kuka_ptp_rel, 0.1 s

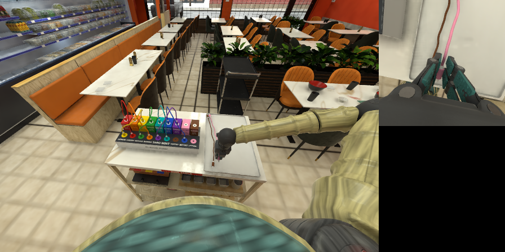R joints 99 64 53 136 59 68 98, 524 -280 980, 20 -7 -98, -33 -95 0, 14. Torso joints 836. Base. Head -11 46. Camera 129 -17 1686, 68 -14 -72, -19 -98 0

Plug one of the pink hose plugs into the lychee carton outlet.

PTP_REL {A1 -0.53, A2 0.08, A3 0.40, A4 1.22, A5 -7.69, A6 1.85, A7 1.85}
GRIP(0.0)
SET_torso({t1 0.9})
